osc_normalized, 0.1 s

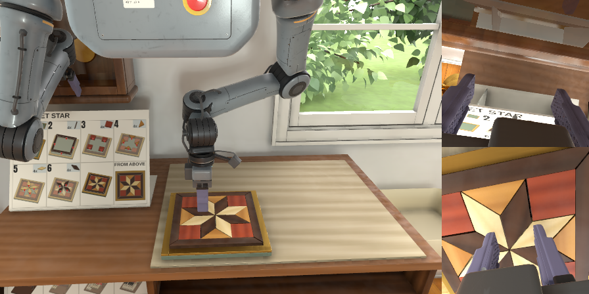R 79 -53 74, -2 1 -100, 100 0 -2, 43. L 336 381 323, 56 0 -83, 0 -100 0, 94. Base. Camera -678 -65 595, 90 -5 -42, -5 -100 0

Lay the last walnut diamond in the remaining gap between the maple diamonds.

[-0.022, -0.122, 0.112, 0.000, 0.000, 0.000, -0.78, 0.000, 0.000, 0.000, 0.000, 0.000, 0.000, -1.00, 0.000, 0.000, 0.000]
